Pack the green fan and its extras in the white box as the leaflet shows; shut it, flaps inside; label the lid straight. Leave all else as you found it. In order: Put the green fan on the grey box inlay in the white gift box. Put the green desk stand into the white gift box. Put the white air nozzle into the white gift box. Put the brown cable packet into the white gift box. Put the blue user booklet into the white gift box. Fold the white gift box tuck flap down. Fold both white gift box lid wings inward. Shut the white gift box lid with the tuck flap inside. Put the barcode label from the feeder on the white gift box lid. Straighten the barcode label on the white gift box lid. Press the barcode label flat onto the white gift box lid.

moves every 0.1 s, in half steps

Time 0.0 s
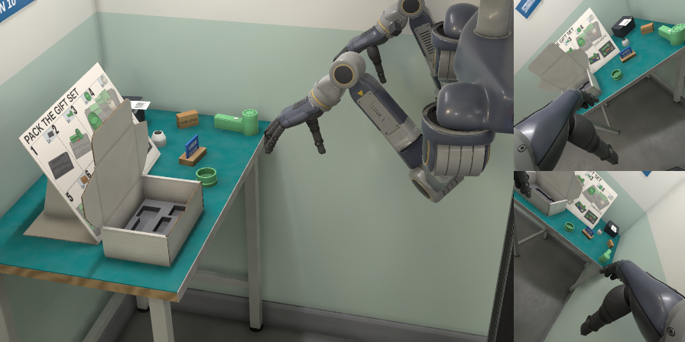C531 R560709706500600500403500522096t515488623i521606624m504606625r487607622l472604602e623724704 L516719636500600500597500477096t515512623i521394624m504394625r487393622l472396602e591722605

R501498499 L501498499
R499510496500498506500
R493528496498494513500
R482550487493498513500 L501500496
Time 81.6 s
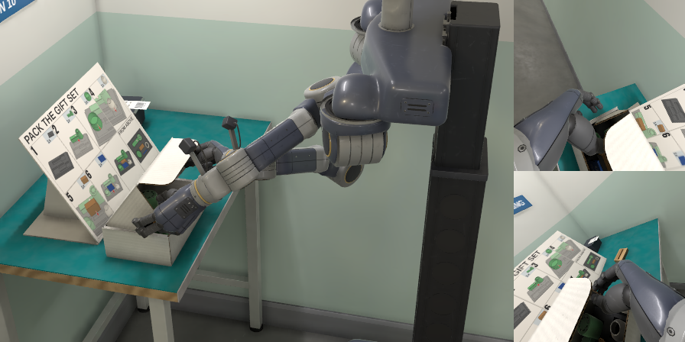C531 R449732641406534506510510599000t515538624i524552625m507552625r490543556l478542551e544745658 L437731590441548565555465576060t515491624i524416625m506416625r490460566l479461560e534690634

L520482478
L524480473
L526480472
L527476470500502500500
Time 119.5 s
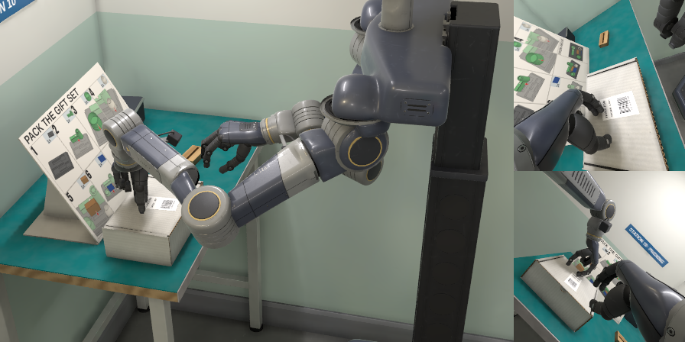C531 R470723623446583511416446497024t515527624i524566625m507566625r490540566l479539559e557747663 L428740613504598480517480404045t515484624i523425625m507424625r490460566l478461560e474700538

L506504506i501496501
Li501495501m500498501
Li501494501
Li501493501m499497501
Li501492501
Li501492501
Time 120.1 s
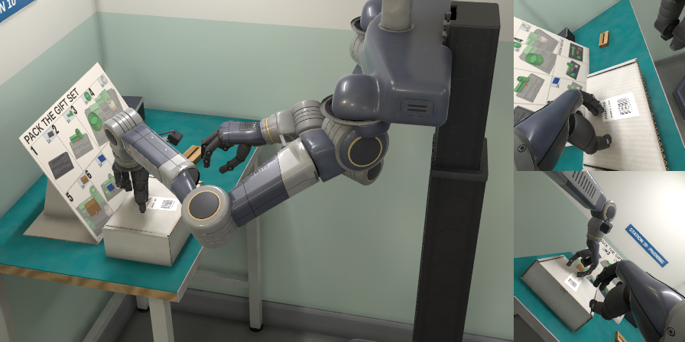C531 R470723623446583511416446497024t515527624i524566625m507566625r490540566l479539559e557747663 L428740613504598480517480404045t515484624i523426625m506423625r490460566l478461560e474700538

L508504500i501491501
L516504499
L520506497i501492500m501498500
L521506499
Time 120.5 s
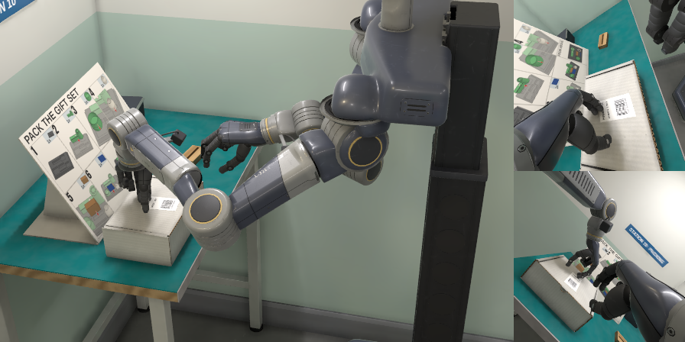C531 R470723623446583511416446497024t515527624i524566625m507566625r490540566l479539559e557747663 L430740613503598481518481403048t515484624i523421625m506421626r490460566l478461560e475701537

L517508503m501501499
L513508507i502496501m501502500
L513508510i502496501m501502500
L508508509
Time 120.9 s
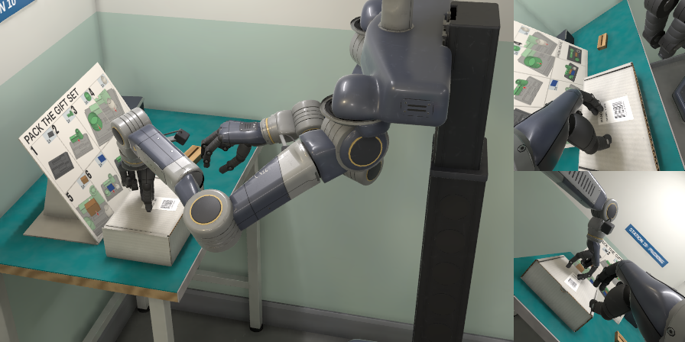C531 R470723623446583511416446497024t515527624i524566625m507566625r490540566l479539559e557747663 L431740614503598481518481403047t515484624i523423625m507422625r490460566l478461560e475701537

L507508507i502495501
hold
hold
hold
L506492500i502492500
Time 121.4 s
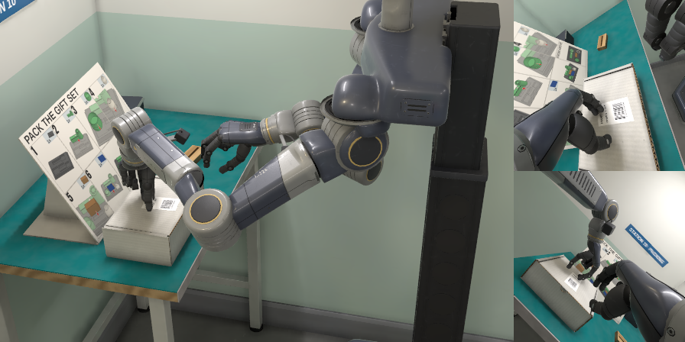C531 R470723623446583511416446497024t515527624i524566625m507566625r490540566l479539559e557747663 L431740615503598481518481403046t515484624i523424626m506423625r490460566l478461560e475701537

L507474499e492478500
L507452490497498500500i501498500
L511440475497494500500i499504500
L519444453500486500500i498506500
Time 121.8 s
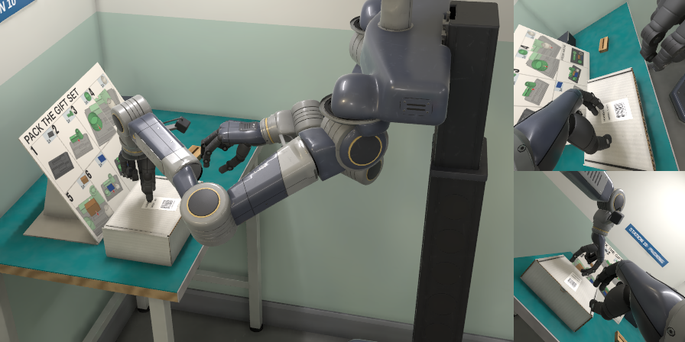C531 R470723623446583511416446497024t515527624i524566625m507566625r490540566l479539559e557747663 L433731612504598479519479404049t515484624i525418626m506423625r490460566l478461560e474696535

L522454434500478500500
L523462427500476500500
L525468428500478500500e530494442
L522474442499482499500
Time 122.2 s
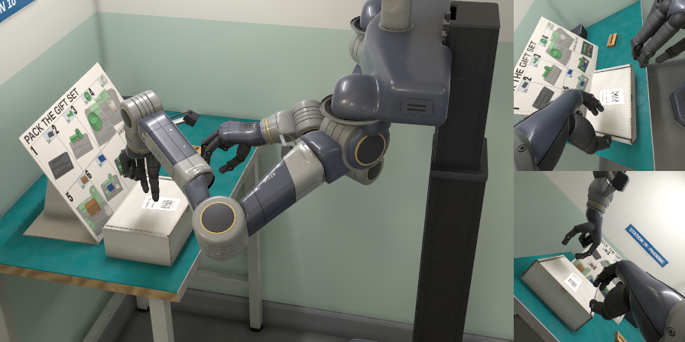C531 R470723623446583511416446497024t515527624i524566625m507566625r490540566l479539559e557747663 L438723597507598481535480409047t515484624i523423626m506423625r490460566l478461560e480696522

L516478456499486499500
L509488477500492500500
L506496494
L503500500499500499500
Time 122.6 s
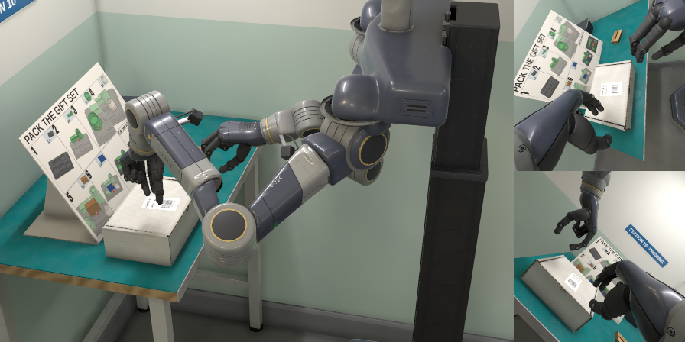C531 R470723623446583511416446497024t515527624i524566625m507566625r490540566l479539559e557748663 L440720590508598482541480411047t515484624i523423626m506423625r490460566l478461560e483696518

hold
L503498503
hold
hold
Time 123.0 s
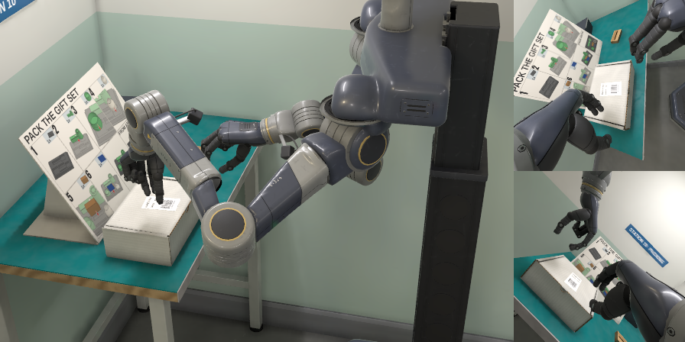C531 R470723623446583511416446497024t515527624i524566625m507566625r490540566l479539559e557748663 L440720591509598481541479411047t515484624i523423626m506423625r490460566l478461560e483695518

hold
hold
hold
hold
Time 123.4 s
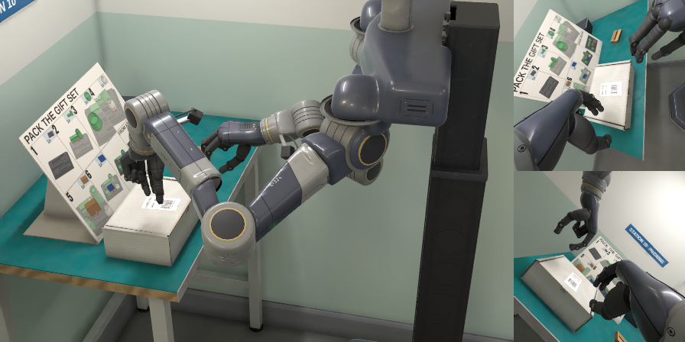C531 R470723623446583511416446497024t515527624i524566625m507566625r490540566l479539559e557748663 L440720591509598481541479411047t515484624i523423626m506423625r490460566l478461560e483695518

hold
hold
hold
hold
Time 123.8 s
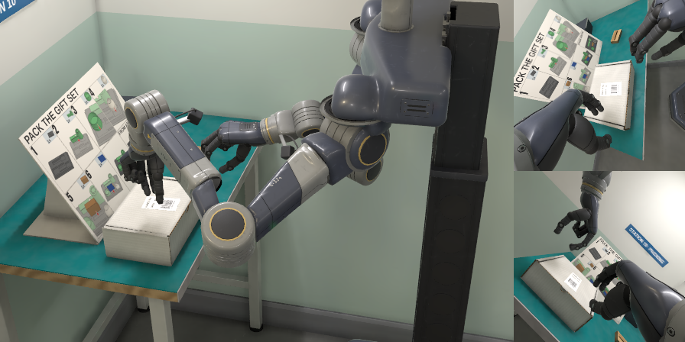C531 R470723623446583511416446497024t515527624i524566625m507566625r490540566l479539559e557748663 L440720591509598481541479411047t515484624i523423626m506423625r490460566l478461560e483695518

done
